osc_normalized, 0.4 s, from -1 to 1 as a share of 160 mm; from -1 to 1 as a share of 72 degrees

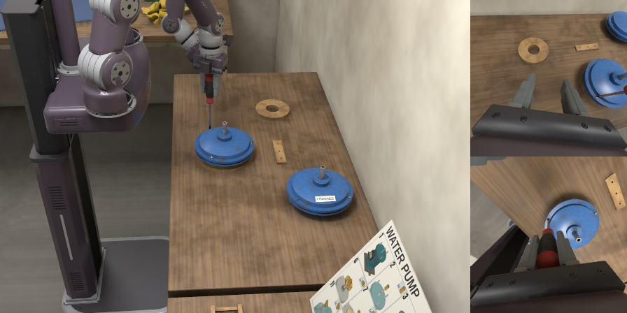R 331 83 198, -1 -1 -100, 88 -47 0, 31. L 367 251 170, 68 -25 -69, -34 -94 0, 48. Base. Camera 261 -1403 1080, 8 79 -61, 100 -9 2

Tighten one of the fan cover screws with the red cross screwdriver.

[-0.001, 0.005, 0.031, 0.004, 0.003, 0.168, 0.97, 0.002, 0.000, -0.001, 0.000, 0.000, 0.000, -0.03, 0.000, 0.000, 0.000]
